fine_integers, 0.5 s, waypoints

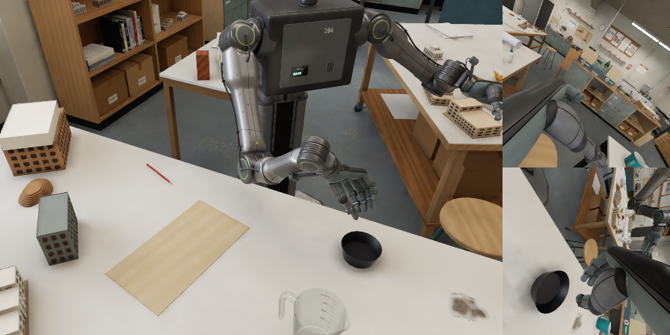R 656 -92 156, 59 28 -76, -60 78 -17, 27, tips 18 33 148, 25 78 149, 5 78 149, -15 78 145, -33 80 130. L 577 509 325, 93 -10 -35, -12 -99 -3, 114, tips 18 13 147, 25 -124 148, 5 -124 149, -15 -125 145, -33 -123 122. Camera 1328 -677 941, -74 28 -61, 34 94 2
65595,-9153,15589,-8476,22832,807,2661,1770,3349,14821,2535,7786,14927,483,7794,14936,-1480,7811,14477,-3311,8039,13009,57749,50945,32514,25371,-1794,17701,11420,1790,1258,14702,2510,-12407,14843,476,-12448,14911,-1495,-12528,14465,-3344,-12295,12239

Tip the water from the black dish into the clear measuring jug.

64345,-3748,11896,-8285,23953,-85,2659,1800,3326,14818,2486,7799,14974,485,7803,14941,-1482,7808,14480,-3303,8025,13007,57739,50929,32519,25350,-1824,17721,11420,1790,1258,14702,2510,-12407,14843,476,-12448,14911,-1495,-12529,14465,-3344,-12295,12239
